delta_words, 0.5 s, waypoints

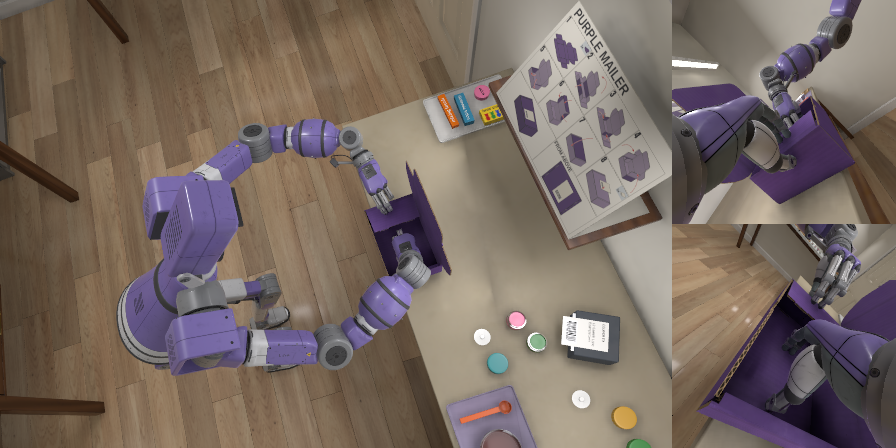R -37 1582 471, 10 99 4, -27 -1 96, 82, tips 14 -1 124, 23 96 125, 6 96 125, -10 41 65. L -90 1520 610, 37 80 -47, -27 57 77, 29, tips 15 -25 125, 24 -69 125, 6 -69 125, -10 -41 66. Base. Camera 1599, -15 93 34, 99 15 0

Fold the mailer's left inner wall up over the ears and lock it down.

R down 9 near 2 tipaway 0 open 2t501499500i501501500m500500500r500500500 L right 2 down 31 near 8 tipaway 38 ccw 2 close 12t500498499i500501501m500500500r500500500 B500500500
